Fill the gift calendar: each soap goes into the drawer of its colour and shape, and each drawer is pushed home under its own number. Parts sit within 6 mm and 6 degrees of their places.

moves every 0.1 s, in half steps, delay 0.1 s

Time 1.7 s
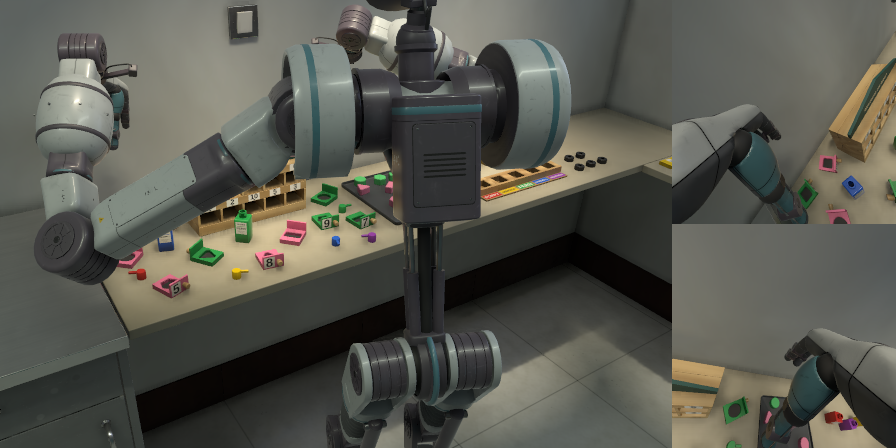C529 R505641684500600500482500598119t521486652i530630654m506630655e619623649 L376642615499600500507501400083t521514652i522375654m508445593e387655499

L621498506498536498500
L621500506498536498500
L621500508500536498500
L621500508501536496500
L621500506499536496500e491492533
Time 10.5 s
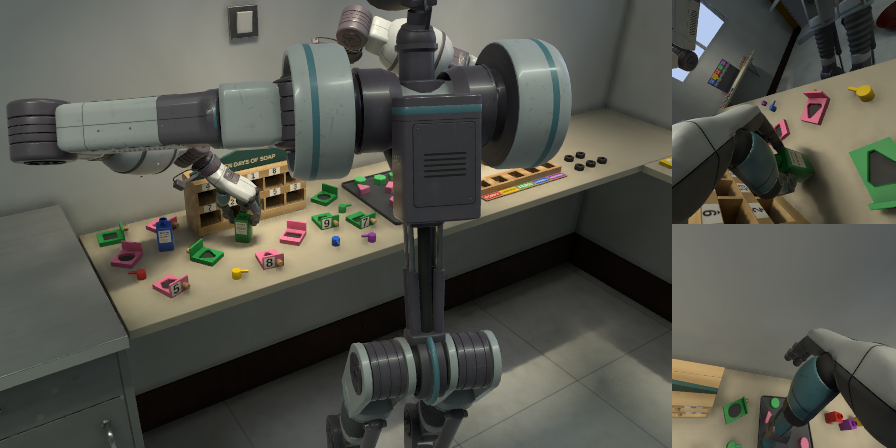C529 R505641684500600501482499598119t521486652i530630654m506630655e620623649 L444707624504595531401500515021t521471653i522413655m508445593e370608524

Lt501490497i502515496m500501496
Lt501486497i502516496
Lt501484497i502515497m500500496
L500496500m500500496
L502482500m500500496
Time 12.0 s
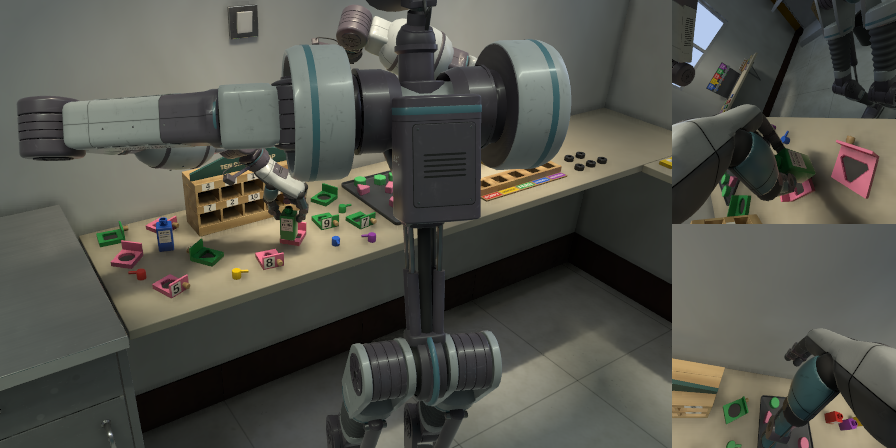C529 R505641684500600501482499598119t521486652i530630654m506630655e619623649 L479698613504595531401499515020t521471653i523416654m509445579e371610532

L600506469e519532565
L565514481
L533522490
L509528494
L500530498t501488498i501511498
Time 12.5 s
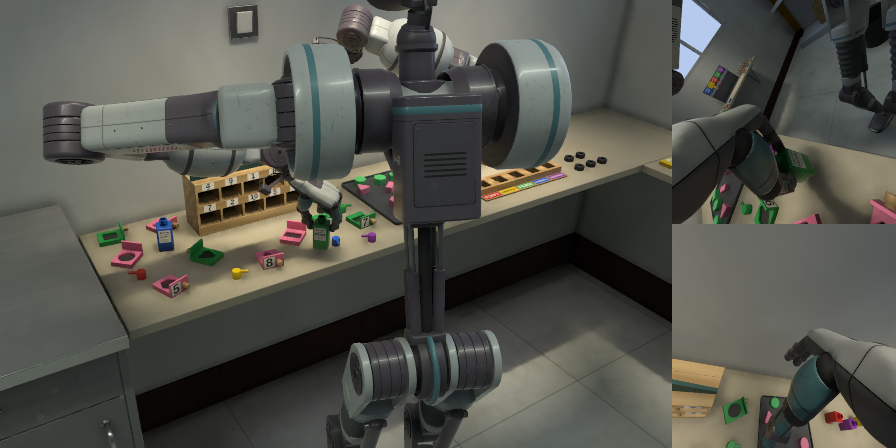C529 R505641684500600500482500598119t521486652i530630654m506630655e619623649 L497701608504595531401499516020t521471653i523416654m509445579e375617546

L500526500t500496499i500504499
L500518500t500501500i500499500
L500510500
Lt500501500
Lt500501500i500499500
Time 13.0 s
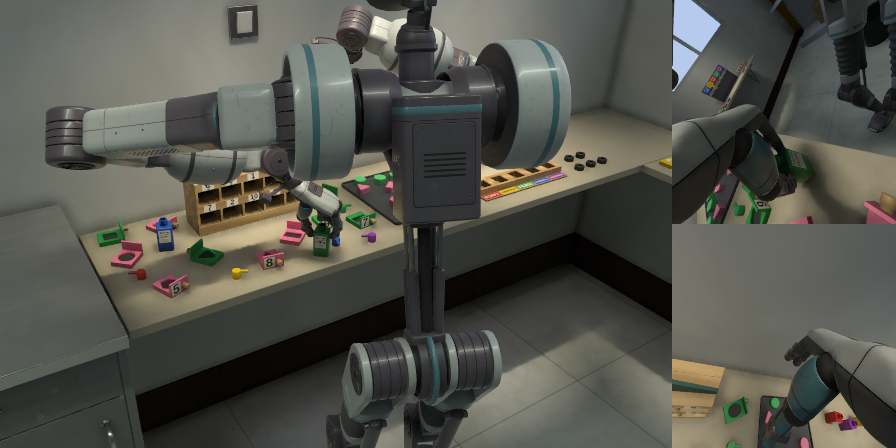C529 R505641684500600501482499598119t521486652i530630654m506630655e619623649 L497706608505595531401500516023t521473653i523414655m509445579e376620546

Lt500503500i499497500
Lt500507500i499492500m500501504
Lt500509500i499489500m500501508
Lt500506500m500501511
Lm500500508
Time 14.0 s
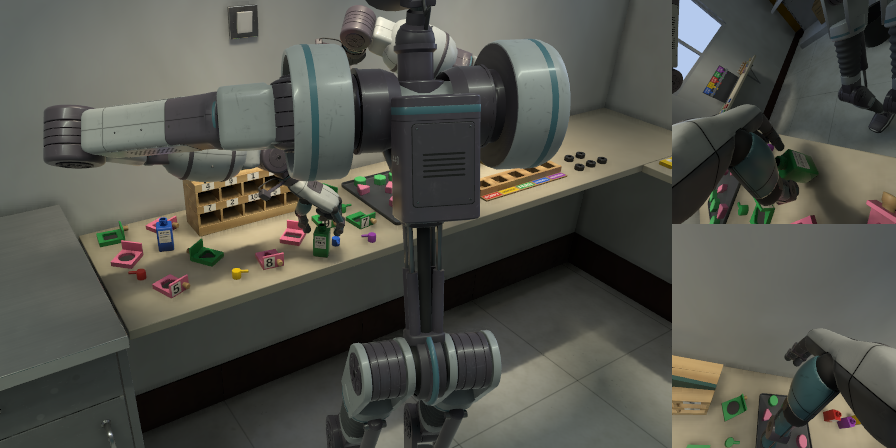C529 R511641682500600501482499598119t521486652i530630654m506630655e625624647 L497702608505595531401500516037t521482653i521403655m508446592e375618546

R612498462500496500500e612500460 L517460528500498500500
R623500458498494500500e625494448 L524468542498494500500t500499500i500501500m500500501e513494546
R625500460498494500500e629492437 L535478560496486501500t500498500i500502500
R623500460498494500500e627490428 L543486580494476501500t500499500i500501500
R622502462498494500500e627484418 L552494596492462500500
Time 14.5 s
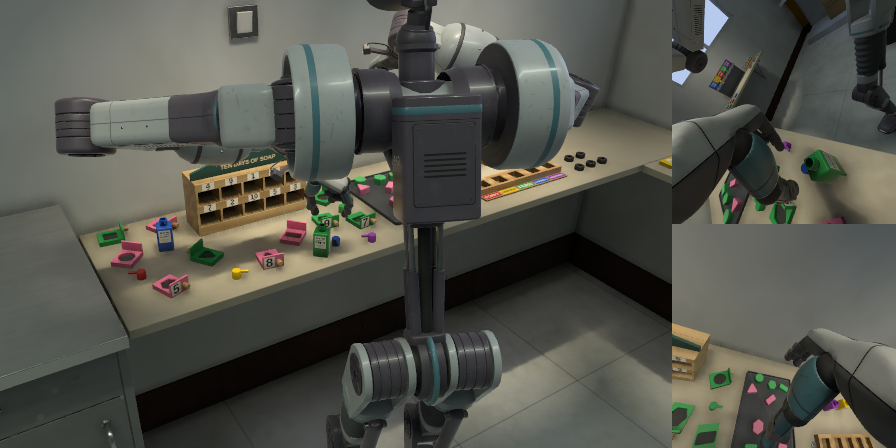C529 R538640672500600502478498597119t521486652i530630654m506630655e650624637 L503694618503596529400500509036t521481653i521404655m508446593e378617555

R622502464498494500500e625478407 L556500605490452500500t500499500
R623498468498494500500e623468397 L561500610490446500500
R624498470498494500500 L561502612490444498500
R626500475498494500500 L561504612491444496500
R625500477498494502500 L558504614493446496500
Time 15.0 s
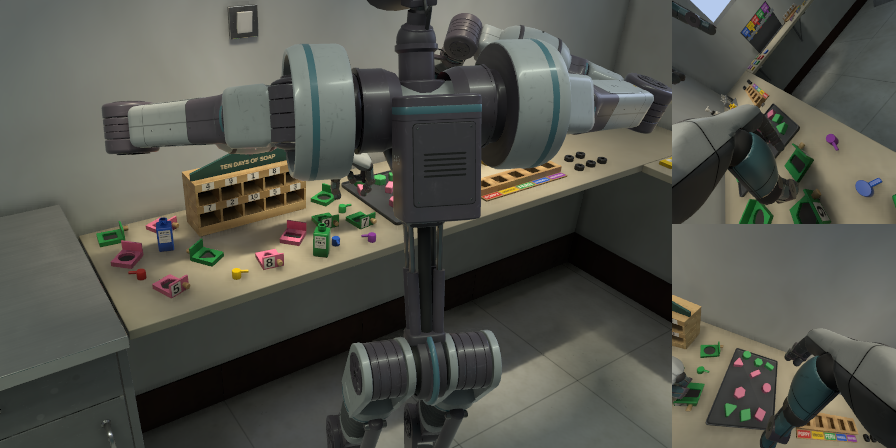C529 R574641663500600501472499596119t521486652i530630654m506630655e689615605 L519695649493599515408500460035t521480653i521404655m508446593e396629584

R627498479498494502500 L559504612493446494500
R629498479498494500500 L558506608493446493500
R626500475498494500500 L554508605495448493500e581540562
R621500468500494502500 L549512600495450493500e582534558
R617500459500494502500e535398340 L546518593497454493500
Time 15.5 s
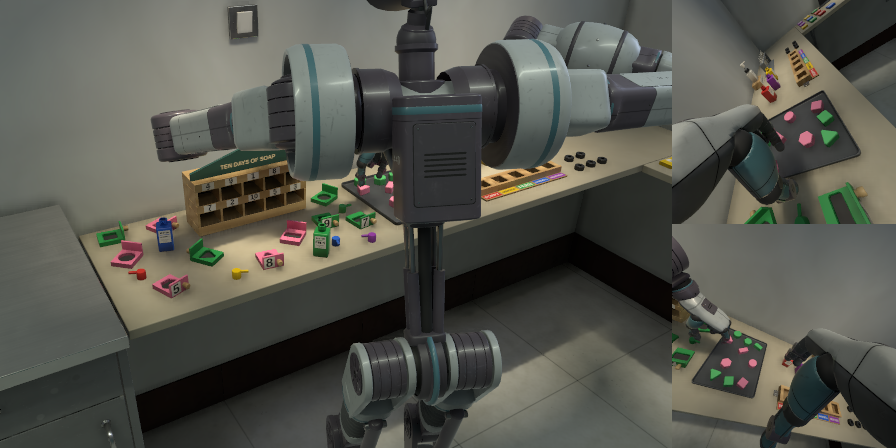C529 R603641657501600500466500594119t521486652i530630654m506630655e707598573 L533696674494600505433499426035t521480653i521404655m508446593e413638598

R614498450500494500500e520406341 L544522585497456493500
R614498444500494500500e506414342 L541528580499460494500
R614498440500496502500e491416345 L539536579499466496500
R613500437498496502500e481428355 L536544573501474496500
R608500440498496500500e475444370 L527536557502484498500
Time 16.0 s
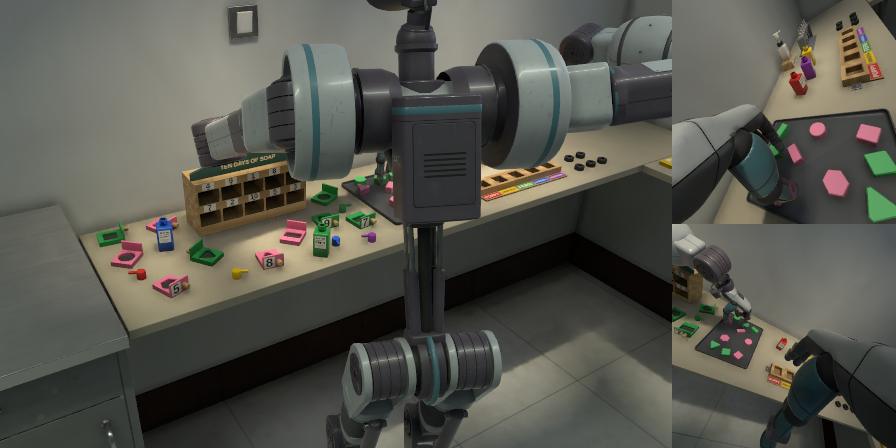C529 R633641643500600501462499592119t521486652i530630654m506630655e711574532 L544703696499600499463499407035t521480653i521404655m508446593e434646610

R597500446e475462393 L517526536
R570500459 L507514518502498500500
R540502474
R515504489
R505502497
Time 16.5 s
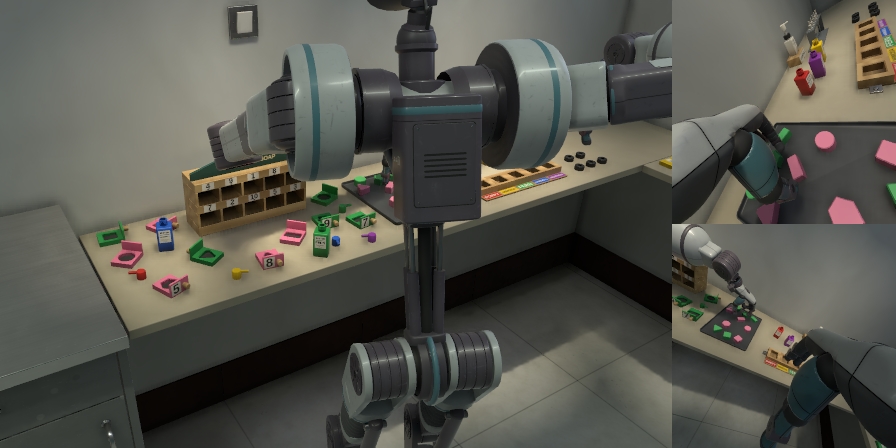C529 R652641633500600501460500592119t521486652i530630654m506630655e706564507 L547707702500600499468499405035t521480653i521404655m508446593e443649613

hold
hold
L506518499
L513534498500502500500t500499500i500502500
L511542498t500495500i500506500
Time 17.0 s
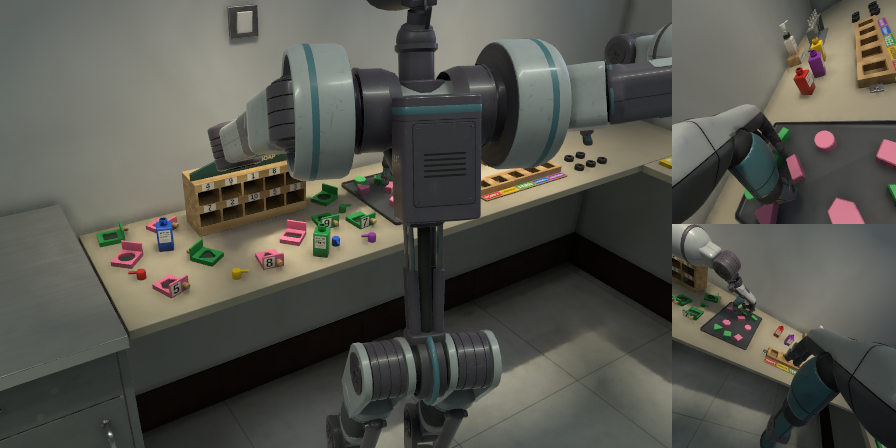C529 R652641632500600500460500592119t521486652i530630654m506630655e706564506 L548709702500600500468500405035t521480653i521404655m508446593e443649612

R500500502 L504534501t500492500i501509500
L500522502t500489500i501507500
L500508500t500496500i501506500
Lt500501500i500502500
Lt501496499i501509498m500500498
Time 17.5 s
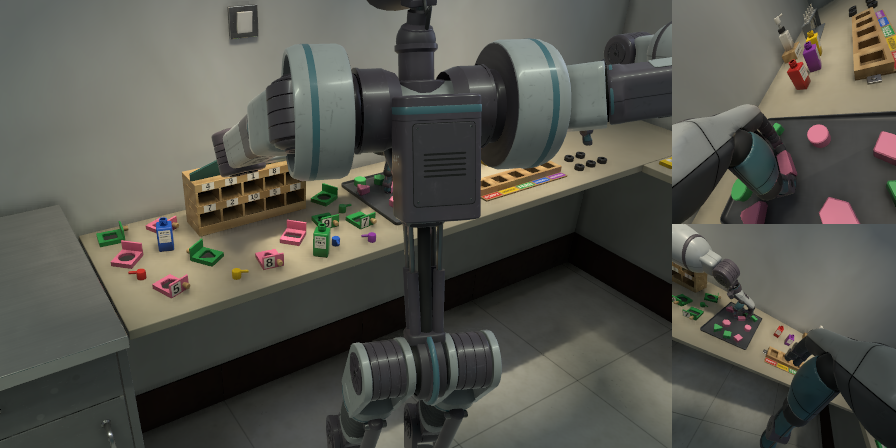C529 R652641633500600500460500592119t521486652i530630654m506630655e706564506 L549715702500600500467500406024t521473653i522411655m509446593e446653611

Lt502488498i502514497m500501496
Lt502483496i502517496
Lt501483496m500500496
Lt501481496i502517496m500500496
L500496500t501482496m500500496
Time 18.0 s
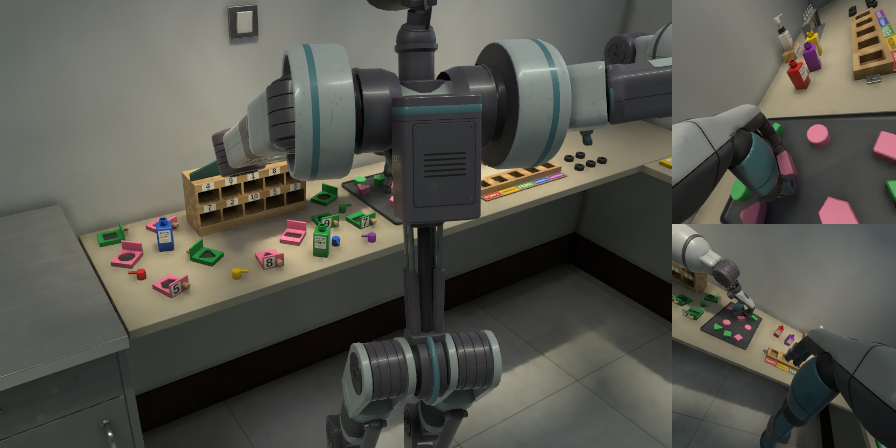C529 R652641633500600500460500592119t521486652i530630654m506630655e706564506 L549715702500600500467500406022t521473653i522414654m509447588e446653611

L500484500m500500496
L496470497m500500496
L487456485500498500500
L473454472500492500500m500500496e461484492
L456464456500482500500e451492480
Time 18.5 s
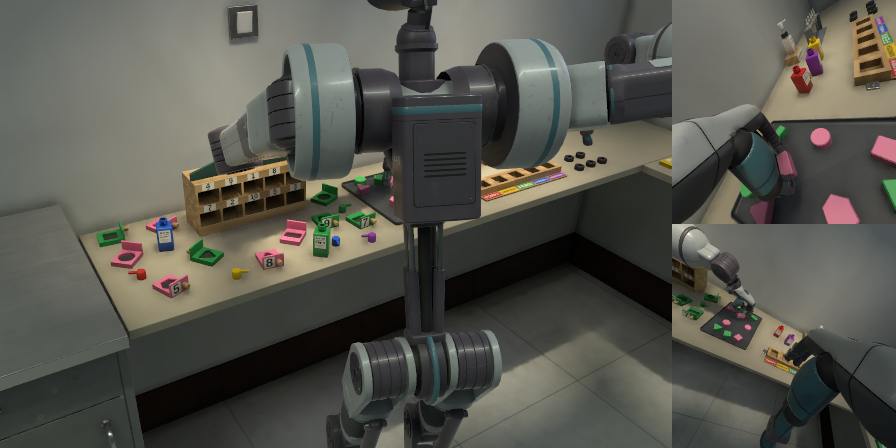C529 R652641633500600500460500592119t521486652i530630654m506630655e706564506 L547709700500600500468500405022t521472653i522414654m509447582e443651611

L443478441500470500500e449508469
L429490426500454500500m500498499e450522457
L419496416498440502500e453530450
L414498411498434502500e459532449
L413500409498432502500e465534450
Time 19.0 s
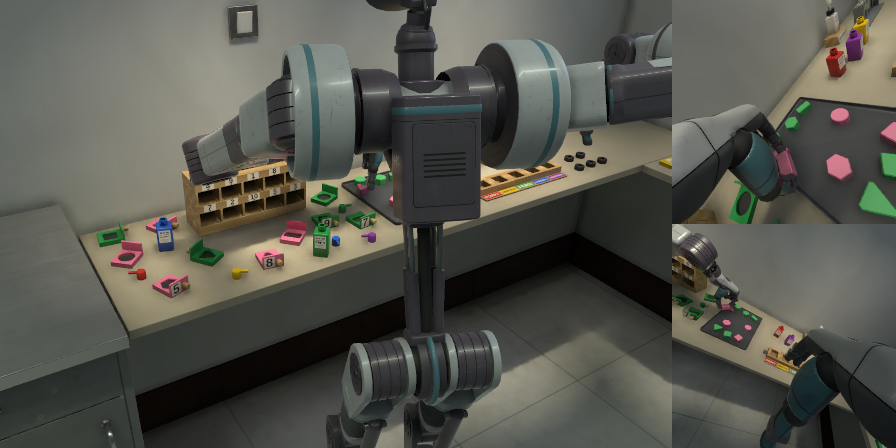C529 R652641633500600500460500592119t521486652i530630654m506630655e706564506 L530704683501600500506500400023t521472653i522414654m509445579e430654602

R500502500500498500500 L413504407498432502500e472536449
L413500409499432504500e477534450
R500500500500500500500 L411502408497432504500e481534451
L414502411497434504500e483530454
L435502429497448504500e480504478
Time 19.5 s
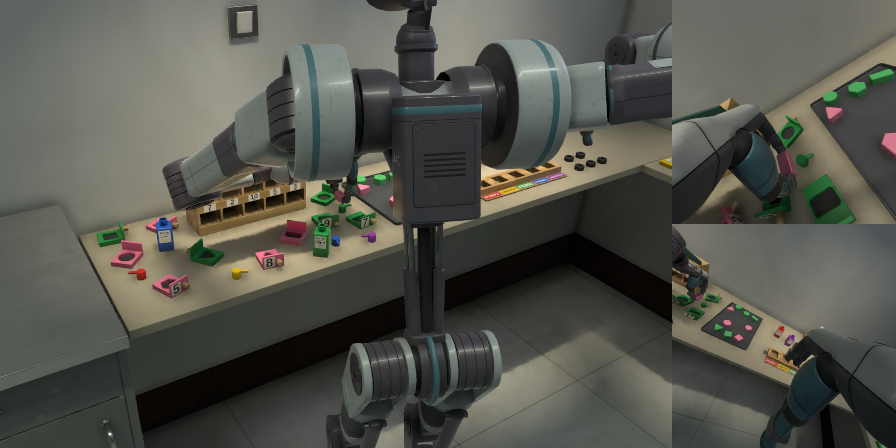C529 R652641632500600500460500591119t521486652i530630654m506630655e706565506 L505704656502600501566500425023t521472653i522414654m509445579e420665584

L455500452497462504500e469444520
L464504464495470503500e462404547
L462500468497472504500e462394547
L459502459496470501500e468404538
L443500441496458501500e463396531
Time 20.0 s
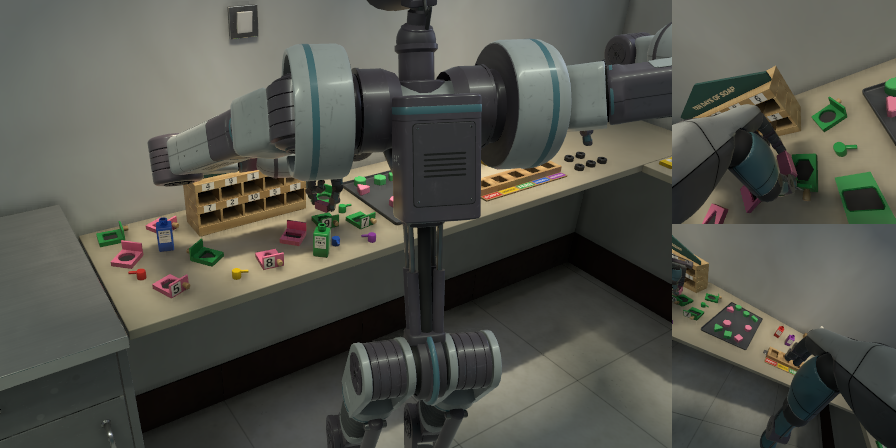C529 R652641633500600500460500591119t521486652i530630654m506630655e706564506 L496704646500600501583501445023t521472653i522414654m509445579e412650590

L424502423498448502500e458394516
L422502423498456502500e453420490
L434506433496472501500e455462468
L458512457e471492472
L480514480e485500483
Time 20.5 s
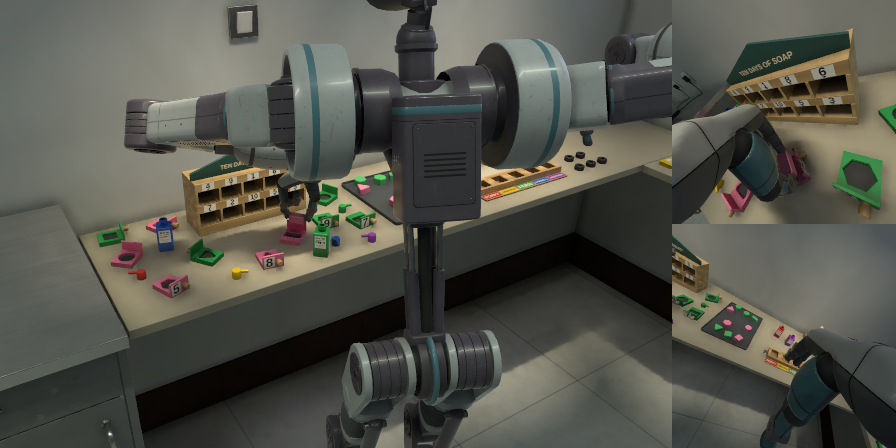C529 R652641632500600500460500591119t521486652i530630654m506630655e706564506 L479705628500600501597500475023t521472653i522414654m509445579e401630589

L493510493498498500500e497502495
hold
L500502500498500502500
L500498502
hold
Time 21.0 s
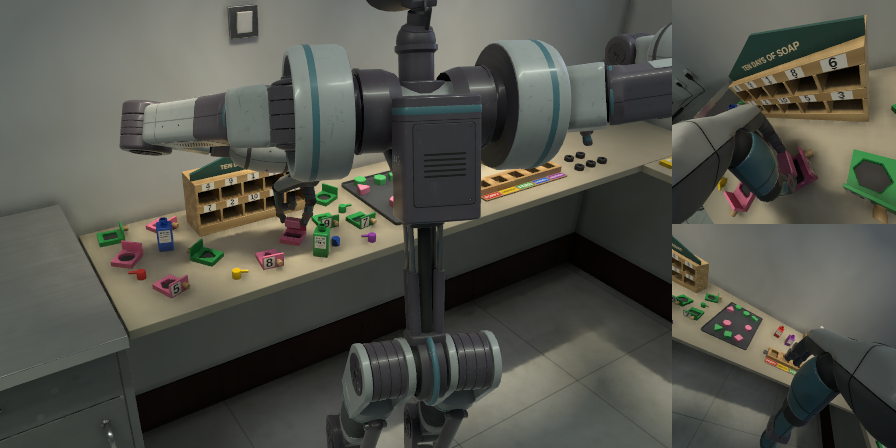C529 R652641633500600500460500591119t521486652i530630654m506630655e706565506 L477707627500600500597500475023t521472653i522414654m509445579e399630587

R500500500
L500502500
L500512500500500498500
L500524500
L498528500
L498528500500498498500t502487498i502513498m500500499
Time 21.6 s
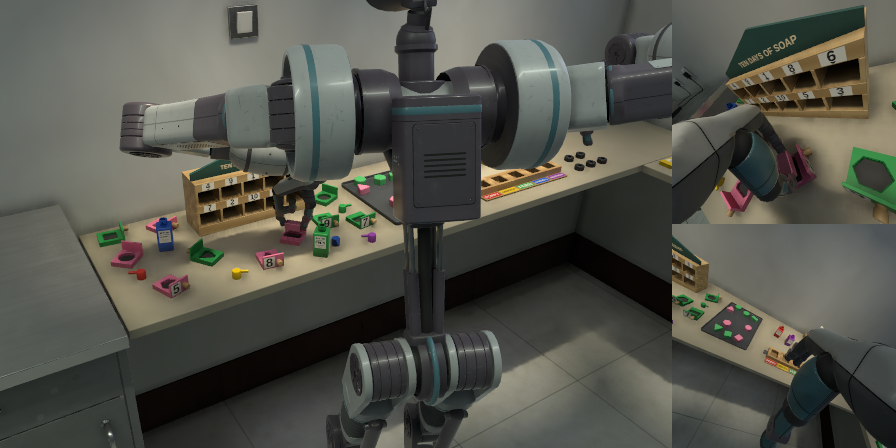C529 R652641632500600500460500591119t521486652i530630654m506630655e706565506 L477711627500600499597500475023t521472653i522414654m509445579e399632587

L500522500t501496499i501504499m500500499
L500516500t500501500i500500499m500500501
L500508500i500499500m500500501
Lt500501500
Li500499500
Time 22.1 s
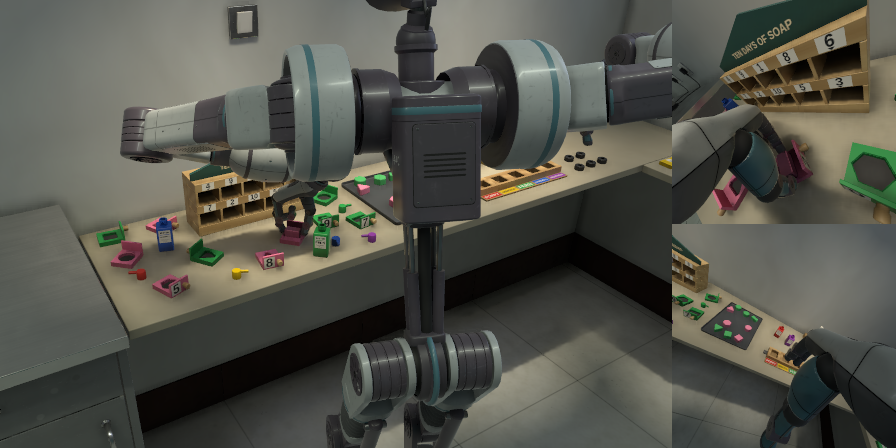C529 R652641633500600500460500591119t521486652i530630654m506630655e706565506 L477714627501600500597499476026t521474653i522412654m509445580e399633586

Lt500503500i500498500
Lt500505500i499494500m500501504
Lm500500507
Lt500502500m500501509
L500498500i500499500m500500507
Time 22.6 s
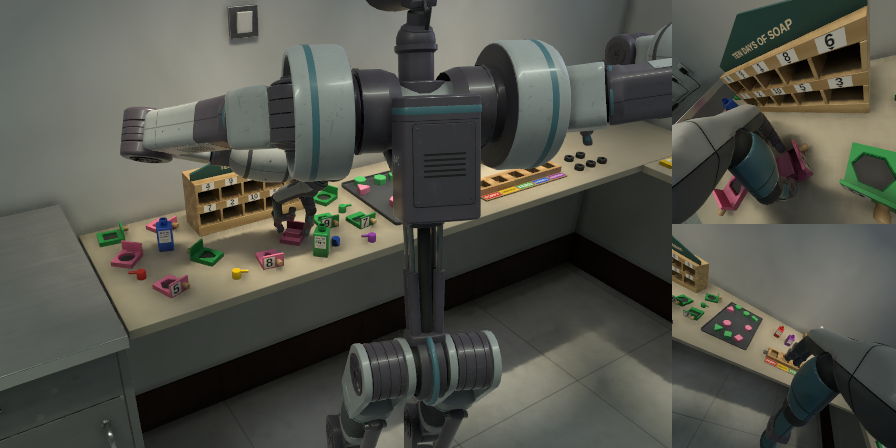C529 R652641633500600500460500591119t521486652i530630654m506630655e706565506 L477714627501600500597499476033t521479653i522406655m509445586e399633586

L500484500m500500506
L500466500498500502500t500501500i500499500m500500504e498478508
L502466509487502505500t500504500i500495500e510462531
L507476518472502509500t500507500i499492500e527450557
L512492533452502513500i500493500e556438587
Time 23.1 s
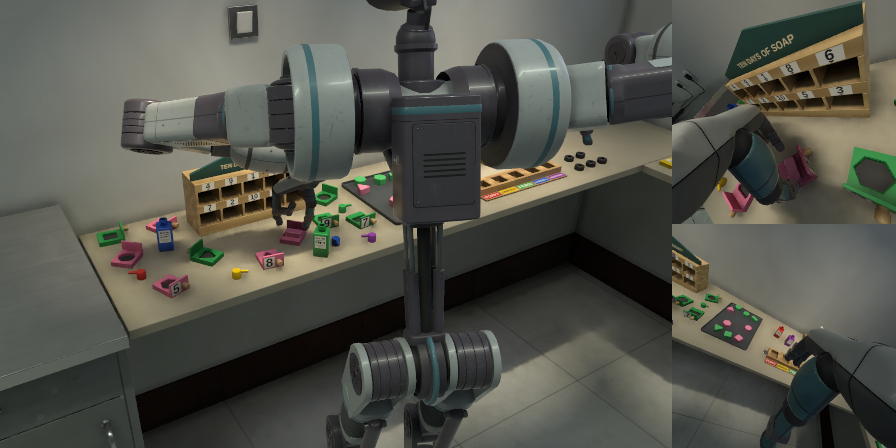C529 R652641632500600500460500591119t521486652i530630654m506630655e706564506 L477708628498600490597499475038t521482653i521402655m509446592e402627592

L513498548441502517500e580424606
L514500550448502514500e582428596
L511500537463500511500e568448569
L505498517480500506500e537472536
Le514488513
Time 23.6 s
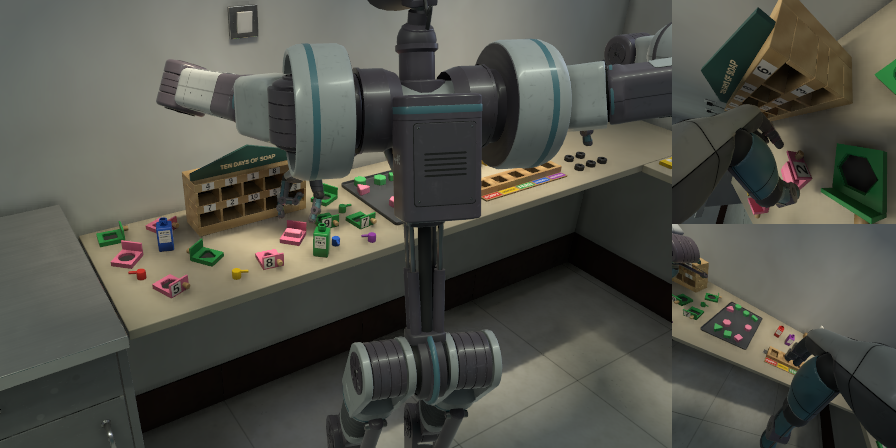C529 R652641633500600500460500591119t521486652i530630654m506630655e706564506 L480708636488588455597500475043t521486653i522398655m509446593e418612612

L498500500
hold
hold
hold
hold
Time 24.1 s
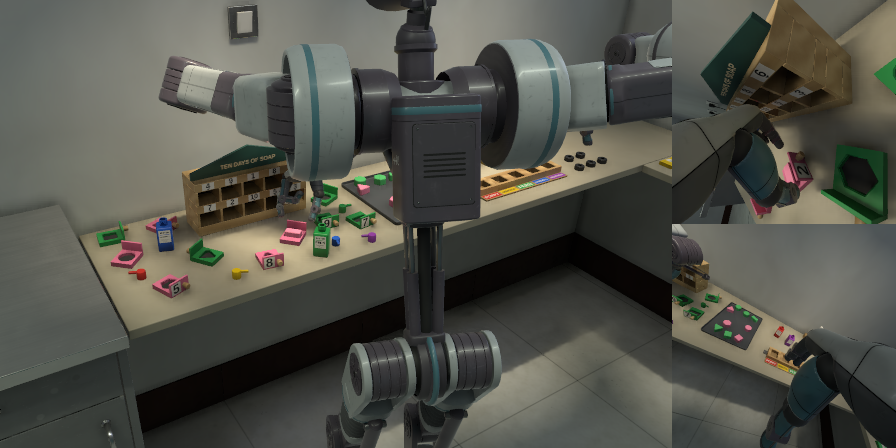C529 R652641633500600500460500591119t521486652i530630654m506630655e706564506 L479708636488588454597500475043t521486653i522398655m509446593e418612612

L500500498
hold
hold
L500512500e504496503
L498526500e509494508
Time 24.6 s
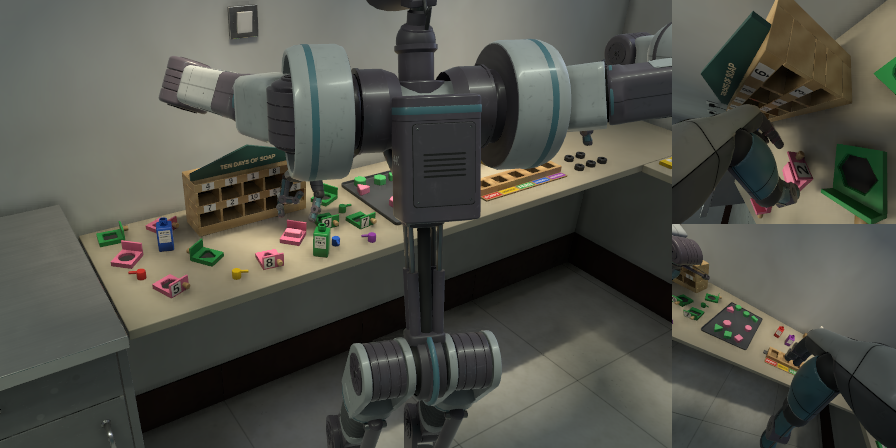C529 R652641632500600500460500591119t521486652i530630654m506630655e706564506 L479708636488588455597500475043t521486653i522398655m509446593e419612612

L498538500e516490513
L500544498500500498500t501496500i500502500e519490516
L500534500t501493500i500505500e516494511
L500524500t500490500i500508500
L500512500t499489500i500510500
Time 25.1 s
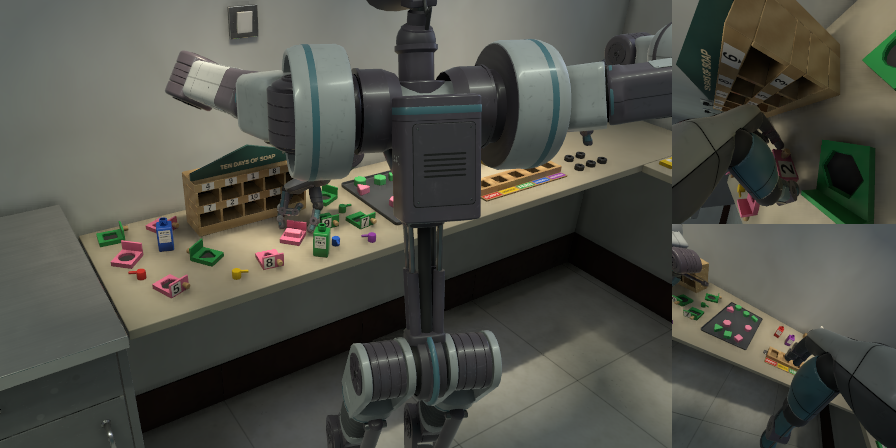C529 R652641633500600500460500591119t521486652i530630654m506630655e706565506 L479717635488588454597500475038t522481653i522401655m509446593e422611615

Lt500501500i500503500
Lt501495499i501508499m500500499
Lt502484497i503518497m500500496
Lt502472494i504527494
Lm500500496
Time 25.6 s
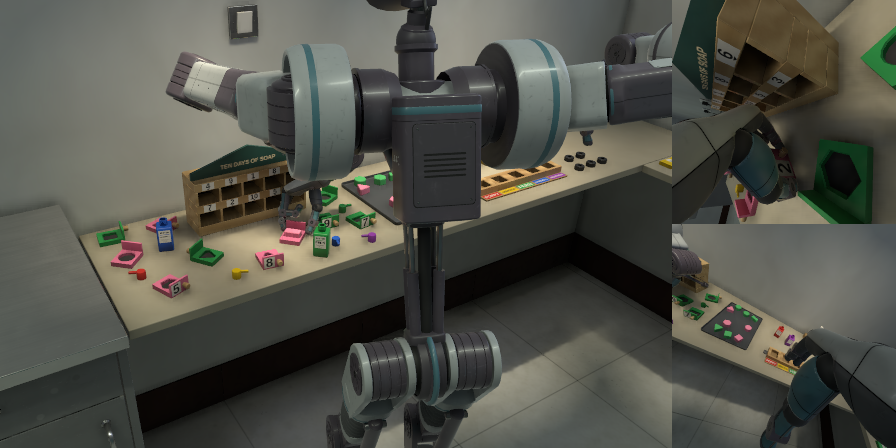C529 R652641632500600500460500591119t521486652i530630654m506630655e706564506 L479718635488588455597500475031t521477653i521406654m509446590e423611615

Lt502472494i504528494m500500496
Lm500500496
Lm500500496
Lm500500496
L500498500
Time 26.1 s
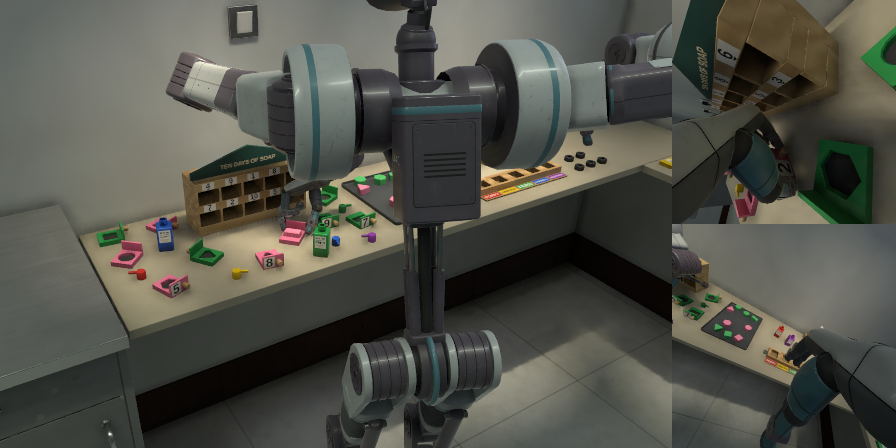C529 R652641632500600500460500591119t521486652i530630654m506630655e706564506 L479718635488588455597500475030t521476653i521406654m509446584e423611615

L500486500m500500496
L498470498500504500500e501462506
L489458494500518500500e502430511
L482456488500536500500m500499498e493428503
L479466483500554500500e485442493
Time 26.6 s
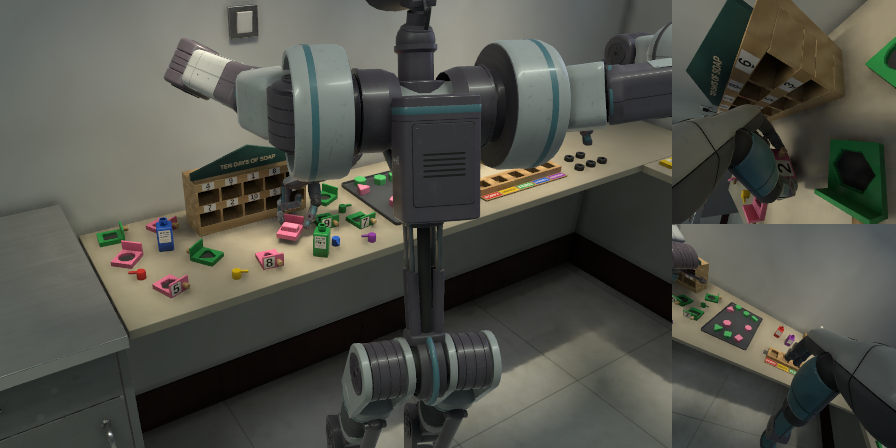C529 R652641633500600500460500591119t521486652i530630654m506630655e706565506 L477712635485589456594500466030t521476653i521406654m509446580e422604616

L479476481498564500500e478458485
L477484481498568500500e470470478
L475488481500568500500e466468475
L475492481500568500500e461466470
L475492481500568500500e437490448
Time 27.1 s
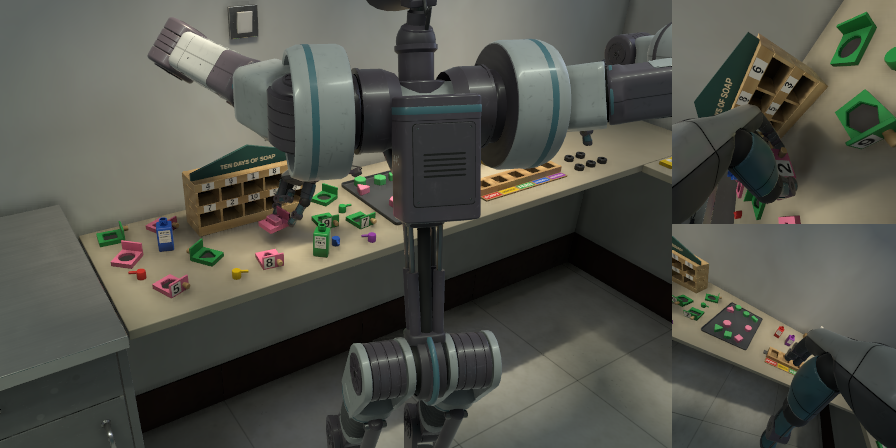C529 R652641633500600500460500591119t521486652i530630654m506630655e706565506 L471707631462588472559500420030t521476653i521406654m509445578e416592612

L475494483500568498500e412518421
L471498484500568498500e395534395
L467498489500568498500e389536373
L465500491500568498500e388534350
L462502494502566498500e399520345
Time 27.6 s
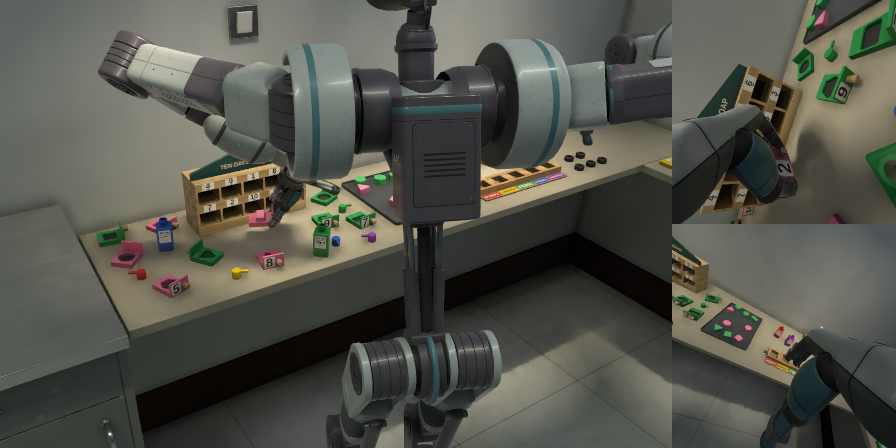C529 R652641633500600500460500591119t521486652i530630654m506630655e706564506 L463705628452588498501499400030t521476653i521406654m509445578e395595591

L458498495502566498500e417488348
L460500486501566496500e431472349
L462502474499568496500
L464504466499566496500e449496328
L464504466501564496500e462512327
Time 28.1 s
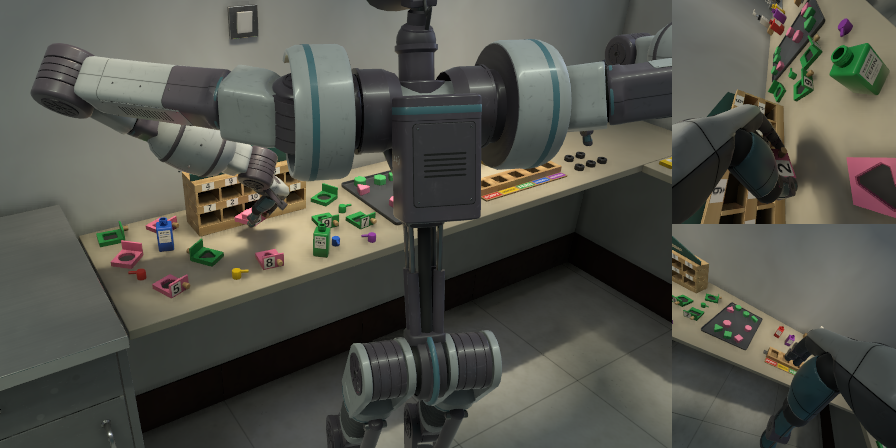C529 R652641633500600500460500591119t521486652i530630654m506630655e706565506 L455705625460588526443499418030t521476653i521406654m509445578e375593553

L463508472500558498500e478522350
L461510482498548498500e488516387
L465512499499528496500e498510440
L477516514e499506484
L487512514
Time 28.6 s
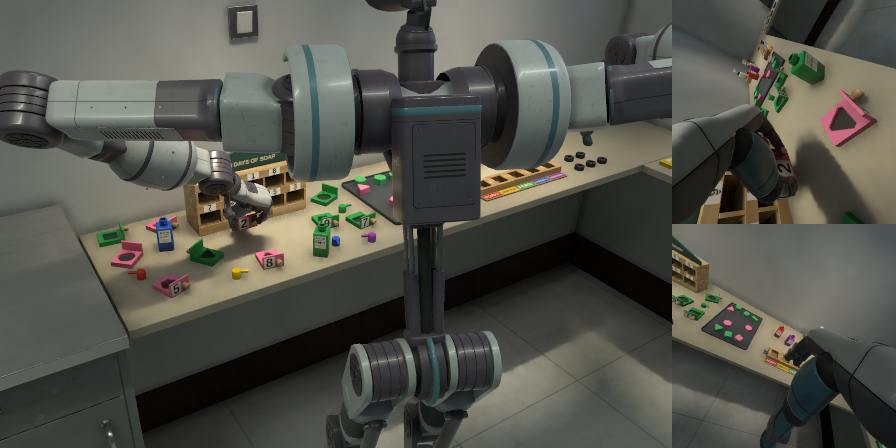C529 R652641632500600500460500591119t521486652i530630654m506630655e706565506 L447707621475588540415500447030t521476653i521406654m509445578e369596520

hold
L498502502500500500500
hold
hold
hold
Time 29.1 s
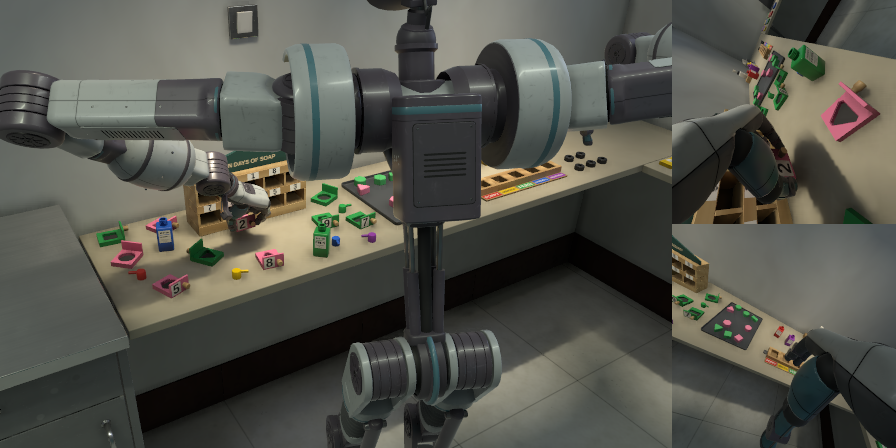C529 R652641632500600500460500591119t521486652i530630654m506630655e706564506 L446709622475588540415500447030t521476653i521406654m509445578e369597521

L495502503507502506500
L491502506514506509500e500520480
L488502510e500518482
L487500514e501512494
L485500523502500500500e501504506
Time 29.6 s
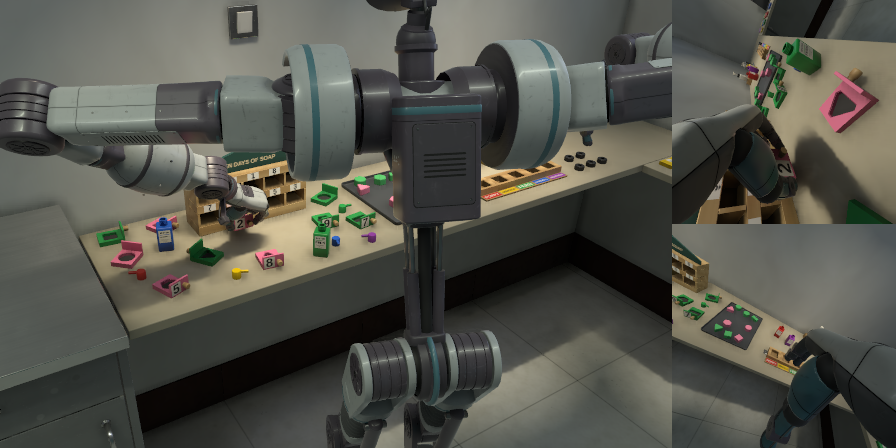C529 R652641632500600500460500591119t521486652i530630654m506630655e706565506 L444709624473585546414500449030t521476653i521406654m509445578e369599519

L484506527e500506510
L481504533e501504515
L477504534e501504515
L479504531e502506513
L485504525e500508508
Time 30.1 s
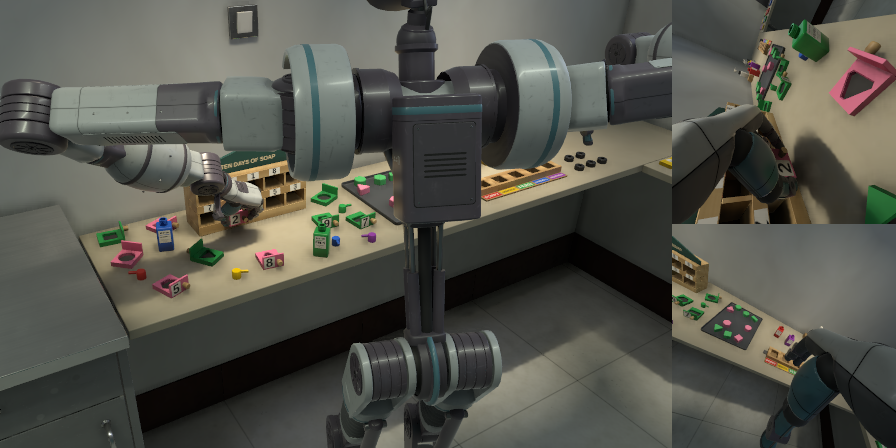C529 R652641632500600500460500591119t521486652i530630654m506630655e706564506 L439710632473584546414500449030t522476653i522406654m509445578e369601522

L491502514
hold
hold
hold
hold
L497502504t501486498i502514498
